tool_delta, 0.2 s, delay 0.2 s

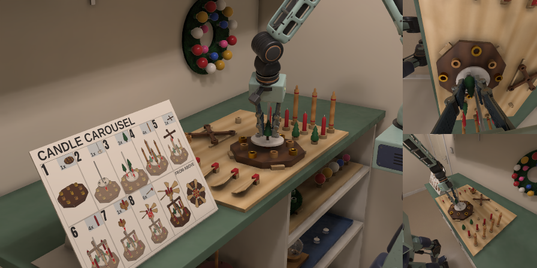R 195 540 1492, 8 94 34, -96 -1 28, 24. Base. Camera 649, 0 35 94, 100 0 0

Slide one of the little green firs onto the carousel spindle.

R503500508500500500476 B500500500
